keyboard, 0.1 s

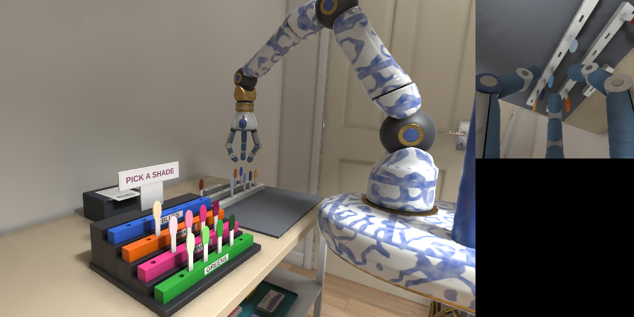R 21 165 931, -1 100 -1, -83 0 56, 35, tips 0 -26 146, 23 13 147, -22 13 146. Base. Camera 325, 0 18 98, 100 -3 0

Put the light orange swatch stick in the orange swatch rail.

> d10 f4 w23
